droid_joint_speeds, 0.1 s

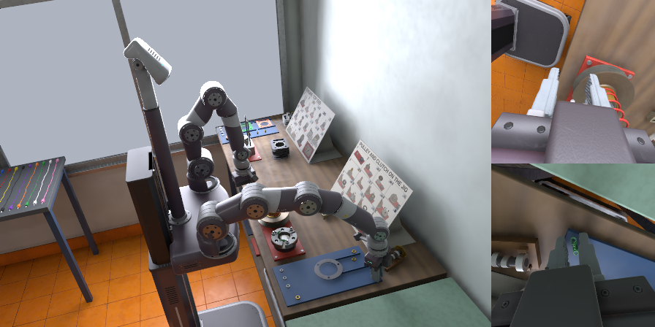R joints 13 65 14 51 1 46 44, 596 -313 26, 6 -1 -100, -84 -54 -5, 19. L joints 0 -4 33 142 2 8 97, 234 189 130, 1 0 -100, 99 17 0, 39. Torso joints 695. Base. Camera 43 -1240 1188, 12 84 -53, 97 -21 -11

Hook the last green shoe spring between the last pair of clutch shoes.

[0.00, 0.00, 0.00, 0.00, 0.00, 0.00, 0.00, 0.80, 0.00, 0.00, 0.00, 0.00, 0.00, 0.00, 0.00, 0.58, 0.000, 0.000, 0.000, 0.00]
